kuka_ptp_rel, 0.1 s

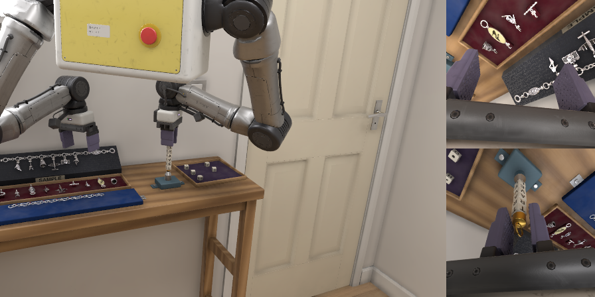R joints 31 15 -73 116 -145 108 172, 297 10 154, 0 0 -100, -100 0 0, 23. L joints -31 18 -1 139 22 -103 0, 201 258 133, 2 -11 -99, 28 96 -10, 94. Torso joints 587. Base. Camera -922 -379 567, 93 16 -32, 20 -98 8

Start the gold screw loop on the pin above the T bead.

R: PTP_REL {A1 2.29, A2 0.55, A3 -2.33, A4 0.02, A5 1.91, A6 -1.53, A7 -8.10}
R: GRIP(29.6)
